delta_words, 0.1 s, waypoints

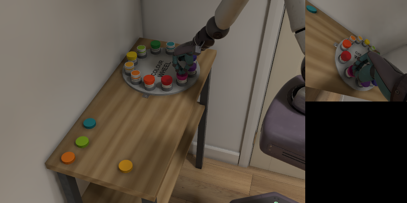R 80 782 1045, -1 100 0, -87 -1 49, 0, tips 15 45 121, 22 52 122, 5 50 121, -10 40 62, -21 40 56. Base. Camera 848, -3 66 75, 100 4 0

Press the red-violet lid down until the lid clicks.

R up 10 near 10 tipaway 0 open 5t500490504i501508503m501509504r500500502l500500502 B500499500
